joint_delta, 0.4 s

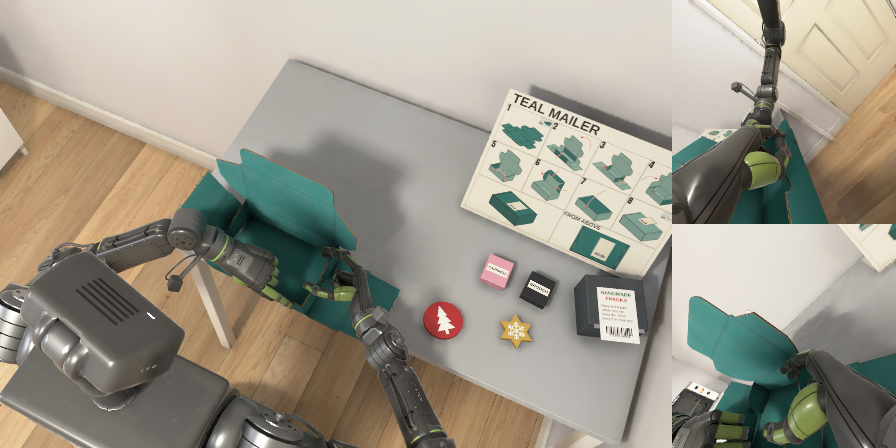R joints 25 61 -57 110 10 13 136, 435 -110 890, -1 100 -5, 99 1 -11, 71, tips 15 4 124, 23 90 126, 7 90 125, -10 41 66, -22 39 59. L joints 31 26 -44 120 64 -68 -40, 368 -26 856, 24 -27 -93, 12 96 -24, 0, tips 33 -78 94, 29 -110 121, 6 -40 64, -10 -38 59, -22 -37 54. Torso joints 375. Base. Camera -74 -373 2136, 44 20 -88, 43 -90 1

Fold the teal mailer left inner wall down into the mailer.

R416461578470486555402499t500500500i500500500m499499500r500499499l500500500 L510496502481509500490500t500500500i500500500m500500499r500500501l500500501 B500500500
